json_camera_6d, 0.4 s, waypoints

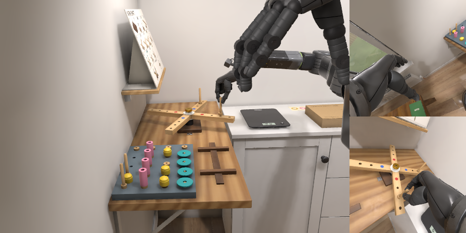R 203 -71 1275, -11 96 26, -58 -28 77, 0, tips 16 38 124, 16 58 125, 7 45 62, -10 43 56, -22 42 51. L 142 -48 351, 5 94 34, 100 -2 -10, 96, tips 15 12 123, 21 -106 124, 4 -106 125, -13 -107 122, -28 -104 102. Base. Camera 526, -5 -94 -34
{"right": {"position": [0.203, -0.071, 1.275], "rotation": [-0.808, 0.068, -0.585, -0.578, -0.279, 0.767], "gripper": 0.000, "thumb": [0.016, 0.038, 0.124], "index": [0.016, 0.058, 0.125], "middle": [0.007, 0.045, 0.062], "ring": [-0.010, 0.043, 0.056], "little": [-0.022, 0.042, 0.051]}, "left": {"position": [0.142, -0.048, 0.351], "rotation": [0.083, -0.344, 0.935, 0.995, -0.019, -0.096], "gripper": 0.096, "thumb": [0.015, 0.012, 0.123], "index": [0.021, -0.106, 0.124], "middle": [0.004, -0.106, 0.125], "ring": [-0.013, -0.107, 0.122], "little": [-0.028, -0.104, 0.102]}, "base": [0.000, 0.000, 0.000]}

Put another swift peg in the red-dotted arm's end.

{"right": {"position": [0.203, -0.068, 1.277], "rotation": [-0.808, 0.068, -0.585, -0.578, -0.279, 0.767], "gripper": 0.002, "thumb": [0.016, 0.035, 0.124], "index": [0.016, 0.061, 0.125], "middle": [0.007, 0.045, 0.062], "ring": [-0.010, 0.043, 0.056], "little": [-0.021, 0.041, 0.051]}, "left": {"position": [0.142, -0.048, 0.352], "rotation": [0.083, -0.344, 0.935, 0.995, -0.019, -0.096], "gripper": 0.096, "thumb": [0.015, 0.012, 0.123], "index": [0.021, -0.106, 0.124], "middle": [0.004, -0.106, 0.125], "ring": [-0.013, -0.107, 0.122], "little": [-0.028, -0.104, 0.102]}, "base": [0.000, 0.000, 0.000]}
